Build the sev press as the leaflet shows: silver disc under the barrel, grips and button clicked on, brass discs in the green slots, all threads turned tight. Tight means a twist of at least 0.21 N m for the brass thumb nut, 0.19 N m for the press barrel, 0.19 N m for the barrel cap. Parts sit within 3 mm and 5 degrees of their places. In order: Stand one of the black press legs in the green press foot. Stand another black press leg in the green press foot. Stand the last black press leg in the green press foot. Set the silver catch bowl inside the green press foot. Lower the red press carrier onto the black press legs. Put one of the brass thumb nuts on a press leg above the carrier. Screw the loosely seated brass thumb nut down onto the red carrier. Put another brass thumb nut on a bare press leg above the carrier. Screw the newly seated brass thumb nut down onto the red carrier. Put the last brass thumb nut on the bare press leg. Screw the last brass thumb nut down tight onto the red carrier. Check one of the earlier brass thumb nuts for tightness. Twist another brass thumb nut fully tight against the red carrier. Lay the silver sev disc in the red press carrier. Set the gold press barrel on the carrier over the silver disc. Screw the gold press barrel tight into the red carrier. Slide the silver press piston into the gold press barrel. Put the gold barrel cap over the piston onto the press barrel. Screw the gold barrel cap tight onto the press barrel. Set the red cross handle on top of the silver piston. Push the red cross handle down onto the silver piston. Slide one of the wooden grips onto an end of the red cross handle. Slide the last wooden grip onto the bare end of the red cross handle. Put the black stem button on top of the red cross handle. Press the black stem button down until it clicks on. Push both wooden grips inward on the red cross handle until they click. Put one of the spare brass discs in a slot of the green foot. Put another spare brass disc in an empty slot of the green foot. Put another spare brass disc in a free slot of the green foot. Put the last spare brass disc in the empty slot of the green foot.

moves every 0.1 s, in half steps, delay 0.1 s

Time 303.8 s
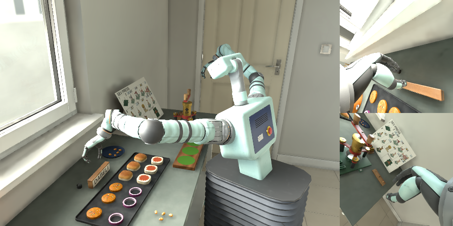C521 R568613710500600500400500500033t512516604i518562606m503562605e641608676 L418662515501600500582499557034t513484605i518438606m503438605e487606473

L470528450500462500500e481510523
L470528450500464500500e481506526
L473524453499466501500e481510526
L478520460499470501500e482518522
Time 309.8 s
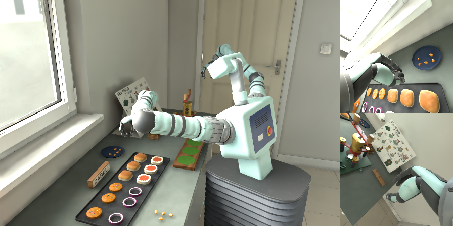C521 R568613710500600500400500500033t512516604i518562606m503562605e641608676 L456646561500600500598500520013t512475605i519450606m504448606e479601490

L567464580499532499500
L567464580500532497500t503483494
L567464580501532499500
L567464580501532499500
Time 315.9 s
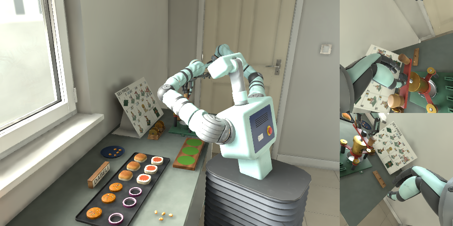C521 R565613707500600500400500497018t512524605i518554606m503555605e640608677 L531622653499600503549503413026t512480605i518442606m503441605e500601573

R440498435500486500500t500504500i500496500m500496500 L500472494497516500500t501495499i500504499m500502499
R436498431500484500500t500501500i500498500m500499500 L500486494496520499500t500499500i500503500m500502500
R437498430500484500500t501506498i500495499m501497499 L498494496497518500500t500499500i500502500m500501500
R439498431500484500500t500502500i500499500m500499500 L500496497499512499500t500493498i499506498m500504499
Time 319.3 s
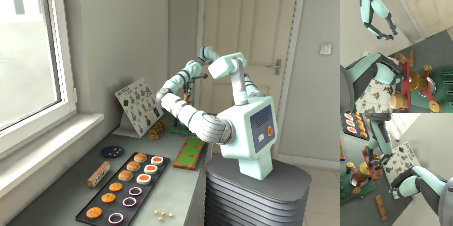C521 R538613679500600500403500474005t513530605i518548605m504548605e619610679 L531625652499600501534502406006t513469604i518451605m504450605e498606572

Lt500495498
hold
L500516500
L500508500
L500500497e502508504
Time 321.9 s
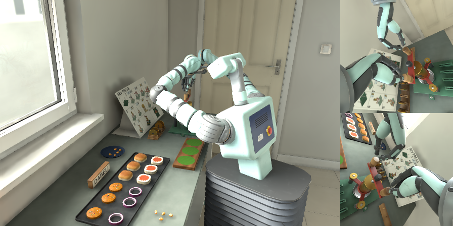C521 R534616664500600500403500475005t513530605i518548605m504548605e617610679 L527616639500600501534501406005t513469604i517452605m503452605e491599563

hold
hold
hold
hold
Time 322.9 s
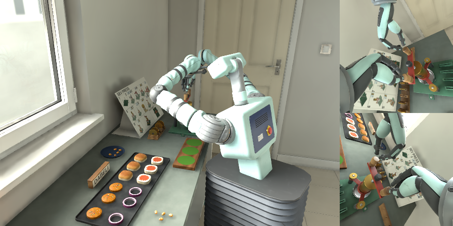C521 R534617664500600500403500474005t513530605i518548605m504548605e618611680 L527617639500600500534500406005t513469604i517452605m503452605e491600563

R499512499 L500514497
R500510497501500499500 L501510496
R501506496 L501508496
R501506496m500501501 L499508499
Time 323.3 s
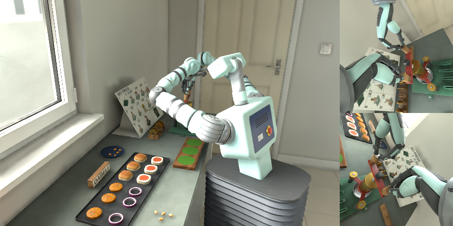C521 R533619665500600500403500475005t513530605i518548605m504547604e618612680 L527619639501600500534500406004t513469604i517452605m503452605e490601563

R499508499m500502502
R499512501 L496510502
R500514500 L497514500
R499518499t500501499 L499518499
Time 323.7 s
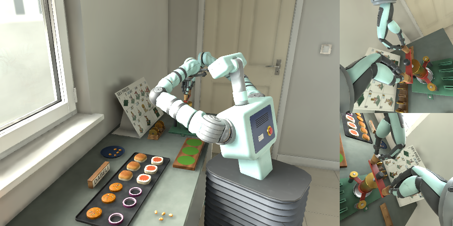C521 R534620664500600500403500475005t513530605i518548605m504547604e618612680 L527620639500600500534500406005t513470604i517452605m503453604e490602563

R499524499m500503503 L497524500m500497502
R499528501 L497528503t500499500
R497532503m500504504 L496530502
Rt500505499i500497499m500503502 Lm500498503
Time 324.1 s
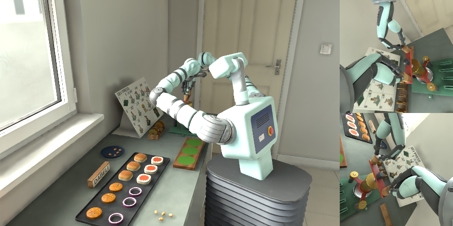C521 R534620664499600501403499475005t513529604i518548605m504546603e618613680 L527620639500600501534501406005t513469604i517452605m504452604e490603563

Rt501510497i500494498m500500501 Lt500496499i500503499m500499501
Rt501515495i499491496m500498500 Lt501493498i500506498m500501501
R496532504
L497528503i500505498m500501501
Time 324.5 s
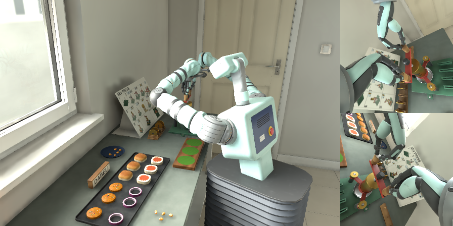C521 R534620664499600501403499475004t512530604i518547605m503546602e618613680 L527620639500600501534501406005t513469604i518452605m504451603e490603563

R496528504 L497526503t501492498i500506498
R495522506 L497520503
R495514506 L496512504t501490497i499507498m500502501
R496510504 L497506503
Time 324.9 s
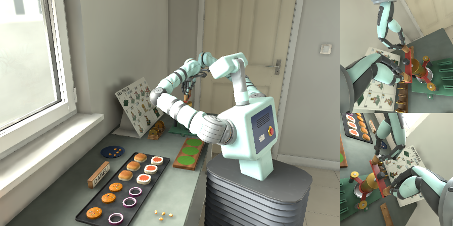C521 R534620664500600501403500475003t511530604i517548605m504545602e618613680 L527620639500600500534500406005t513469604i518452605m504451603e490603563

R499504501 L499504501t501488496i499508497m500503500
hold
L500504497
R501502499 Lt501490497i499506498m500501500
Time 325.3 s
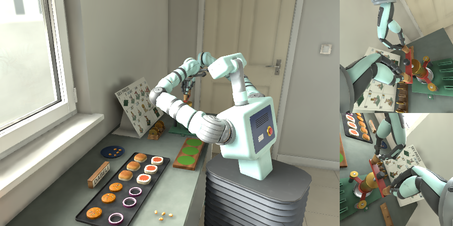C521 R534620664500600500403500475003t511531604i517549605m504544603e618612680 L527620639501600500534500406004t513469604i518453605m503452604e490602563

L500502497t501491497
R499500499 Lt501493497i500505498
R499498499 L500500497t501494498i500504498m500500501e500512506
R500498497 L500498497
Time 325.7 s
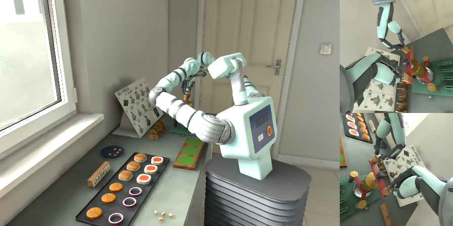C521 R534620664500600500403500475002t511532603i517549605m503545603e618612680 L527620639501600500534500406002t513467603i518453605m503452604e490602563

R500496497t503511496i500490496 L499498499
Rt503510497i500490497m500501501 L500496497t500498499i500503499m500501499
R501496496t500493503i501504502m500504502 L501494496t499505501i500497501m500500501
R501494496m500503502 L501494496t499505502m500500501
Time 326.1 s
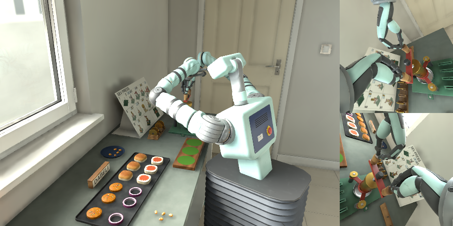C521 R534619664500600500403500475000t512536603i518545604m503546604e618612680 L527619640500600500534499406000t513465603i518455604m503452605e491602564

Ri500503501 L500496497
hold
R500498497 L500498497
hold
R500498500 L500498497501500501500
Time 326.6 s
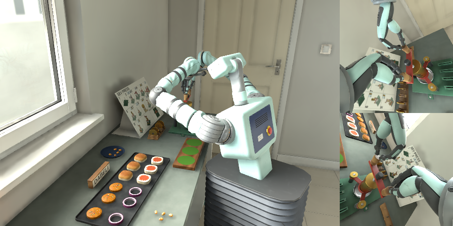C521 R534619664500600500403500475005t512531605i518548605m503548605e618611680 L527619640501600500534499406005t512469605i518452605m503452606e491602563

R500496500 L500494497
R500490497 L500490497
R500484497 L500484497
R500480497 L501480496
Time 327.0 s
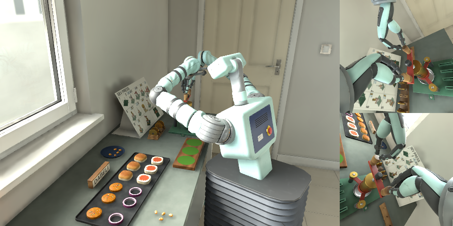C521 R534618665500600500403500474005t512531605i518548605m503548605e618611680 L527618640500600500534500406005t512469605i518452605m503452606e491601563

R500484497 L501484496
R501492496
hold
hold
hold
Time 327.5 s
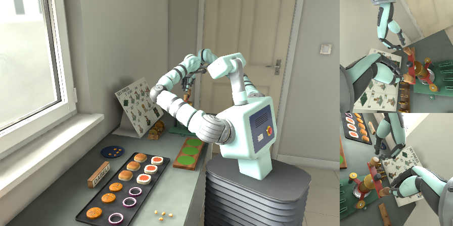C521 R534615665500600500403500475005t512531605i518548605m503548605e617609679 L527615640500600500534500406005t512469605i518452605m503452606e491599563

hold
R504490501500502500500 L497492497t500504500i500496501m500496500
R509484508500506500500 L491488497500502500500t501500500i500500501m500500499
R522486526500512500500 L482502499501508501500i500501500
R535492544500520500500 L469524501503514500500t500499500m500502500
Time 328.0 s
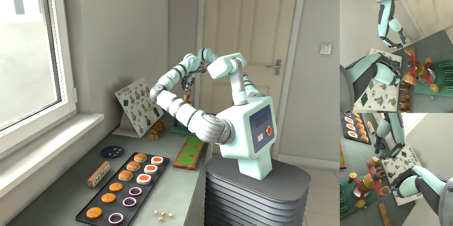C521 R535613667500600500403500478005t512531605i518548605m503548605e620608679 L526614640500600500532500405008t513471605i518450606m503450605e491600563

R547496564500528500500 L455548501503520500500
R556498578500536500500 L443566502503526500500
R563496582501538501500 L439576503503528500500
R565496583501538501500 L436578503503528500500e480602481
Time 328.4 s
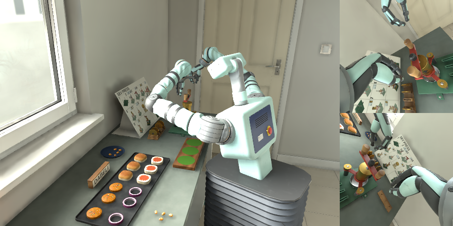C521 R546613682500600499400500501005t512531605i518548605m503548605e634607678 L515626641500600502516502401005t513470605i518452605m503452605e483618559

R565496583501538499500 L436578503503528500500
R563496582501536499500 L436578503504528501500
R559496575501534499500 L436580503504528501500
R553496566501532499500 L436578503504526501500t500502500i500497500m500497500
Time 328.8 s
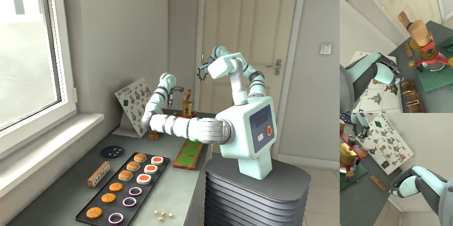C521 R561613701499600500404499528005t512531605i518548605m503548605e644606675 L501644643501600505494505400005t513470605i518452605m503452605e481636554

R538496547500524500500 L442572503504524501500t500507500i500492500m500493500
R523496528500514500500 L451562503503522500500m500493500
R510496512 L463542501501516501500
L479524499501510501500
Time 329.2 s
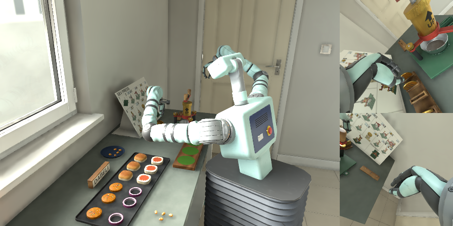C521 R568613710499600499410500543005t512531605i518548605m503548605e647605674 L489660644502600506477507403018t513475605i518445605m503446605e482645552

L491510497
hold
hold
L501508499500502503500
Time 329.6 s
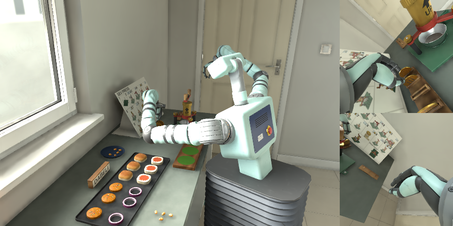C521 R568613710500600500410500543005t512531605i518548605m503548605e647605674 L487662645502600507474507404020t513477605i518444605m503444605e483646552

L500522500
L500532497
L500536497
L500528497
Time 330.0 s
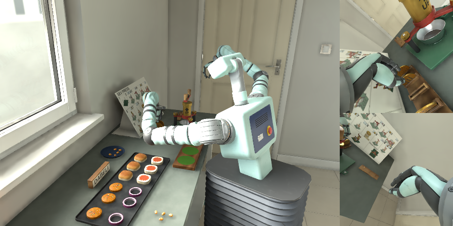C521 R568613710500600500409500543005t512531605i518548605m503548605e647605674 L487667645501600507473507404020t513477605i518444605m503444605e483649551

L501516496
L503506497
hold
hold
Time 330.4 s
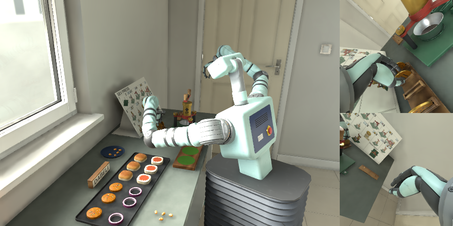C521 R568613710500600500409500542005t512531605i518548605m503548605e647605674 L487672645501600507473507404020t513477605i518444605m503444605e484652551

Lt500496500i500502500m500503500
Lt500494500i500505500m500506500
hold
Lt500495500i500505500m500506500
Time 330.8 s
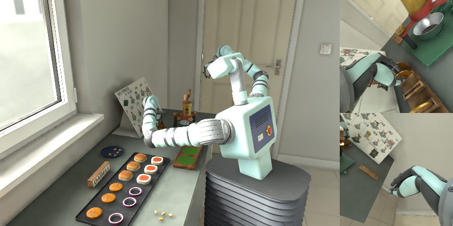C521 R568613710500600500409500542005t512531605i518548605m503548605e647605674 L487672645501600507473507404012t513473605i518447605m503448606e484652551

Lt500495500i500505500m500506500
Lt500495500i500505500m500506500
Lt500495500i500505500m500506500
Lt500497500i500505500m500502500
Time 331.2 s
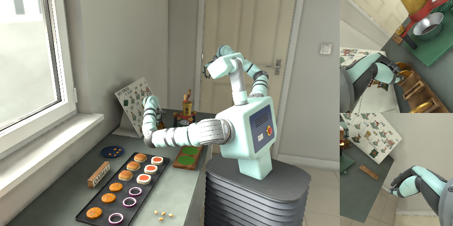C521 R568613710500600500409500542005t512531605i518548605m503548605e647605674 L487672645501600507473507404002t513468605i518453605m503455606e484652551

Lt500497499i500502500m500502499
Lt501491497i500504498m501504498
L500498497t501486495i499506497m501505497
Lt501485494i499507496m501506497
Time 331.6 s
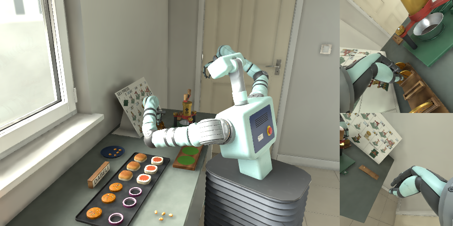C521 R568613710500600500409500542005t512531605i518548605m503548605e647605674 L487672645501600507473507404000t513467605i518455605m503455606e484652551

Lt501485494i499508496m500507496
Lm500507497
hold
Li500508497
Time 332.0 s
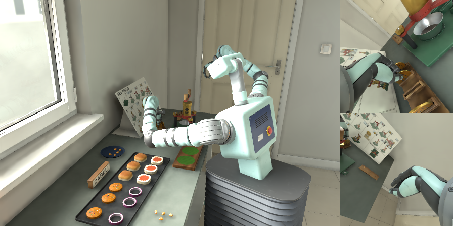C521 R568613710500600500409500542005t512531605i518548605m503548605e647605674 L487672645501600507473507404000t513466605i517455605m503455606e484652551

hold
L500494497
L501478496
L503460494
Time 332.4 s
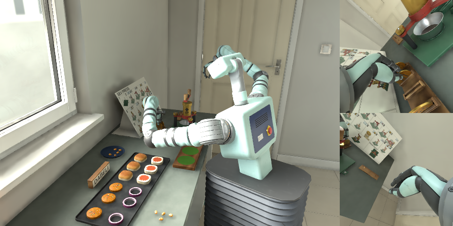C521 R568613710500600500409500542005t512531605i518548605m503548605e647605674 L487672645501600507473507404000t513466605i518455605m503455606e484652551

L511454486
L522458471
L538466451
L553476435
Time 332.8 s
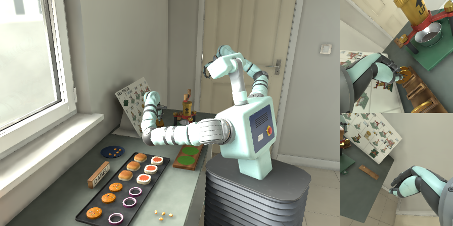C521 R568613710500600500409500542005t512531605i518548605m503548605e647605674 L489663642501600507473507404000t513466605i518455605m503456606e482648549

L561480423e483512451
L564482420
L570480423
L576478429
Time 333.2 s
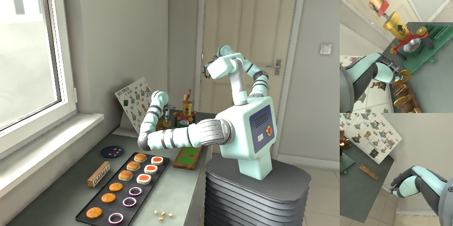C521 R568613710500600500409500542005t512531605i518548605m503548605e647605674 L504659625500600508474507404000t513466605i518455605m503456606e476649536

L583476447
L592474469e501478523
L597472493497500497500e509474552
L597470514
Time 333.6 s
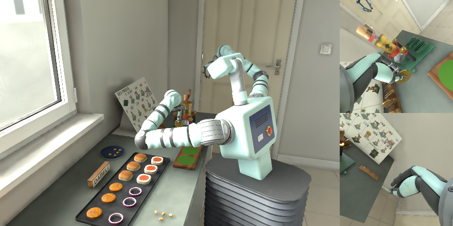C521 R568613710500600500409500543005t512531605i518548605m503548605e647605674 L520654615500600507474507404000t513466605i518455605m503456606e475645536

L587472539
L575478560
L563490573e548494586
L553504581e555512579
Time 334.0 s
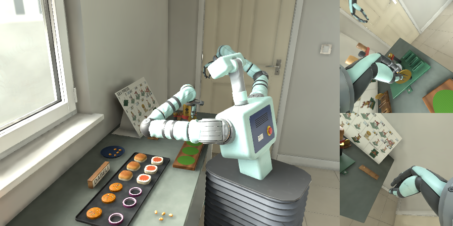C521 R568613710500600500409500543005t512531605i518548605m503548605e647605674 L539649623501600506474506404000t513466605i518455605m503456606e481636554

L548528578
R501496496 L545546572t502486495m500508496
L537552563
L530550553
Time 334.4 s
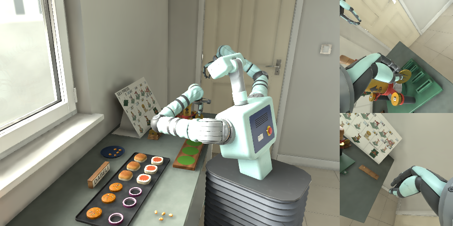C521 R568613710500600500409500543005t512531605i518548605m503548605e647605674 L551657642502600505474505404000t513466605i518455605m503456606e496641570

L521538536
L513522521
L506510508
hold
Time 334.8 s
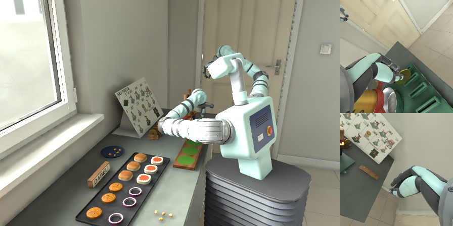C521 R568613710500600500409500543005t512531605i518548605m503548605e647605674 L555664649502600505474506404000t514466605i518455605m502457606e500645573

hold
hold
L500498497501506499500
L499500499500512500500
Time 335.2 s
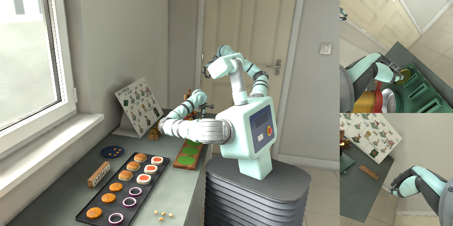C521 R568613710500600500409500542005t512531605i518548605m503548605e647605674 L555664650502600506474506404000t514466605i518455605m502457606e501645573

L499502499500516500500
L500502497500518500500
L500504497500514500500
L500504497500508500500
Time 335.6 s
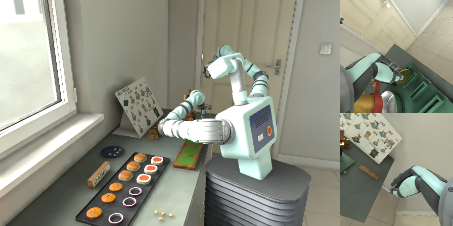C521 R568613710500600500409500542005t512531605i518548605m503548605e647605674 L555665650503600506463506407000t514466605i518455605m502457606e500647573

L500510497t500485494
L500514497
L500516497
L500514497
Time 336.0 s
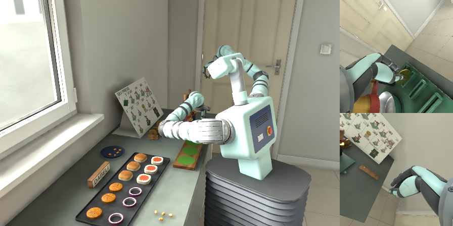C521 R568613710500600500409500542005t512531605i518548605m503548605e647605674 L555668650503600505460506409000t513466605i518455605m502457606e500649572

hold
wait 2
Lt500492497i499504498m501503498
L500498497t499500500i500501500m500501500
Lt500501500i500499500m500499500
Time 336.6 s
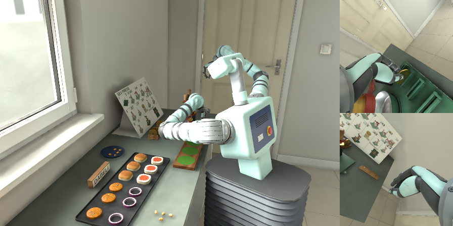C521 R568613710500600500409500542005t512531605i518548605m503548605e647605674 L555671650503600505460506409000t513467605i518454605m503456606e501650571

Lt500501500i500498500m500498500
Lt500502500i500498500m500498500
Lt500502500i500497500m500497500
Lt500508499i500492500m500490499
